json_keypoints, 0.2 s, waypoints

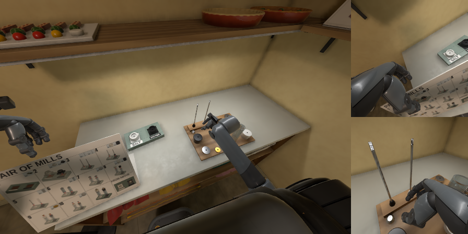R 525 -327 92, 29 46 -84, 70 -70 -14, 17, tips 17 23 123, 26 70 125, 6 44 75, -13 40 67. L 433 356 338, -34 -9 -94, -90 -26 35, 59, tips 17 -9 124, 27 -85 125, 6 -85 125, -16 -85 121. Base. Head -16 47. Camera 127 -22 677, 66 -19 -73, -28 -96 0
{"right": {"points": [489.6, -382.9, 192.2, 512.1, -314.4, 94.5, 537.8, -340.3, 89.2], "thumb": [16.7, 23.1, 123.3], "index": [25.6, 69.6, 125.2], "middle": [5.6, 43.5, 75.3], "ring": [-13.1, 40.2, 67.1]}, "left": {"points": [473.7, 366.1, 450.3, 397.5, 345.5, 351.6, 469.0, 366.1, 324.0], "thumb": [16.6, -8.8, 123.9], "index": [27.0, -84.5, 124.8], "middle": [5.6, -84.9, 124.7], "ring": [-16.0, -85.0, 120.7]}, "base": [0.0, 0.0, 0.000], "head": [-0.280, 0.820]}

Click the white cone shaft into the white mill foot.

{"right": {"points": [493.1, -412.7, 188.4, 528.7, -344.9, 94.1, 550.8, -374.4, 88.6], "thumb": [16.2, 22.5, 123.9], "index": [25.3, 69.8, 125.2], "middle": [5.6, 43.5, 74.7], "ring": [-13.1, 40.2, 67.2]}, "left": {"points": [473.9, 366.1, 450.2, 397.5, 345.4, 351.6, 469.4, 366.2, 323.8], "thumb": [16.7, -8.5, 123.8], "index": [27.1, -84.7, 124.8], "middle": [5.6, -85.1, 124.7], "ring": [-16.1, -85.2, 120.7]}, "base": [0.1, 0.0, 0.000]}
